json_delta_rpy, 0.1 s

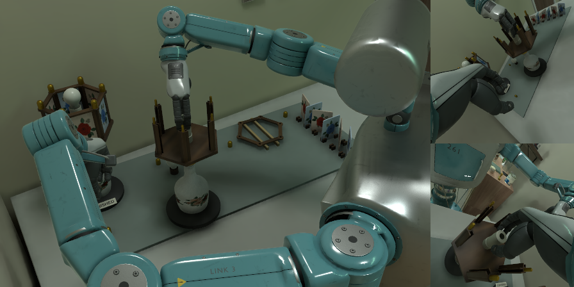R 564 -55 307, -1 1 -100, -53 85 2, 34, tips 15 23 124, 24 72 125, 6 72 125. L 579 220 313, 0 0 -100, -50 87 0, 34, tips 15 -22 124, 24 -71 125, 7 -71 125. Base. Camera 2 682 927, 43 -67 -60, -86 -51 -5

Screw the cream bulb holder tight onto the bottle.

{"right": {"rotation": {"roll": 0.1, "pitch": 0.0, "yaw": -0.2}, "grip": 0.32, "thumb": {"thumb_x": 0.3, "thumb_y": 2.7, "thumb_z": 0.0}, "index": {"index_x": 0.0, "index_y": -2.0, "index_z": 0.0}, "middle": {"middle_x": 0.0, "middle_y": -2.4, "middle_z": 0.0}}}
